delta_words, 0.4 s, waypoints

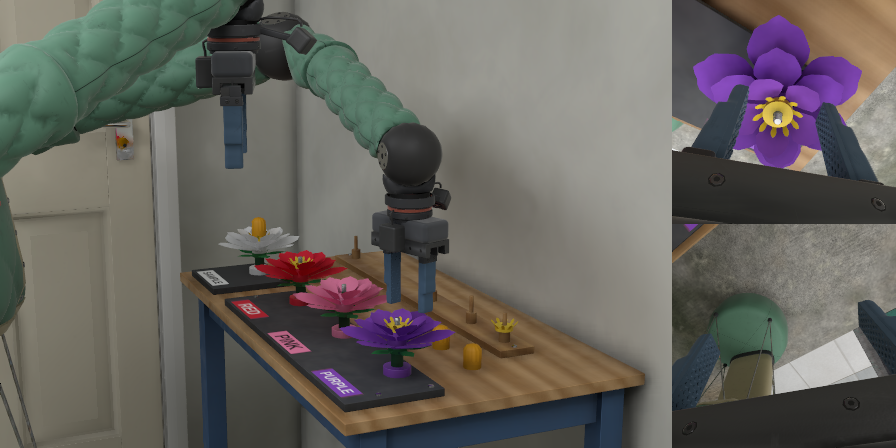R -122 203 1344, 0 100 0, 4 0 -100, 110. L 101 446 1534, 0 100 0, 65 0 -76, 54. Camera 565, 0 21 98, 100 1 0

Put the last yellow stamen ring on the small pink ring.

R right 0 tipaway 0 L right 114 down 9 away 94 close 1
